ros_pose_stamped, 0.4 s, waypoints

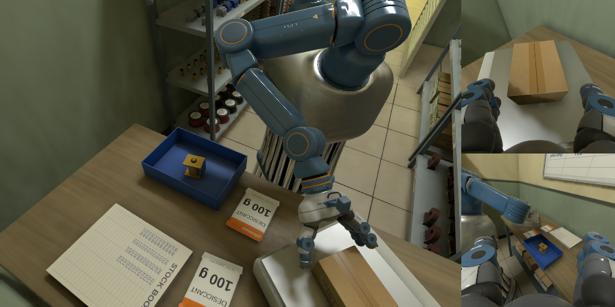R 459 -181 401, -10 98 -17, 99 11 5, 115, tips 0 -72 116, 15 70 117, -15 70 117. L 271 546 145, -4 83 -56, 100 4 -1, 115, tips 0 70 115, 15 -68 118, -15 -68 118. Camera 548 698 660, -21 -64 -74, -96 28 3
right_pose: {position: {x: 0.4592, y: -0.1813, z: 0.4010}, orientation: {x: -0.496, y: -0.581, z: -0.445, w: 0.468}}
right_gripper: {position: 0.1146}
right_thumb: {thumb_x: 0.0000, thumb_y: -0.0717, thumb_z: 0.1157}
right_index: {index_x: 0.0152, index_y: 0.0705, index_z: 0.1174}
right_middle: {middle_x: -0.0152, middle_y: 0.0705, middle_z: 0.1174}
left_pose: {position: {x: 0.2707, y: 0.5458, z: 0.1446}, orientation: {x: -0.613, y: -0.635, z: -0.323, w: 0.341}}
left_gripper: {position: 0.1146}
left_thumb: {thumb_x: 0.0000, thumb_y: 0.0698, thumb_z: 0.1153}
left_index: {index_x: 0.0151, index_y: -0.0683, index_z: 0.1177}
left_middle: {middle_x: -0.0155, middle_y: -0.0677, middle_z: 0.1175}

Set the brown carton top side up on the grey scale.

right_pose: {position: {x: 0.4592, y: -0.1815, z: 0.4010}, orientation: {x: -0.496, y: -0.581, z: -0.445, w: 0.468}}
left_pose: {position: {x: 0.2718, y: 0.5118, z: 0.2076}, orientation: {x: -0.612, y: -0.636, z: -0.323, w: 0.341}}
left_thumb: {thumb_x: 0.0000, thumb_y: 0.0719, thumb_z: 0.1159}
left_index: {index_x: 0.0151, index_y: -0.0709, index_z: 0.1177}
left_middle: {middle_x: -0.0155, middle_y: -0.0709, middle_z: 0.1176}
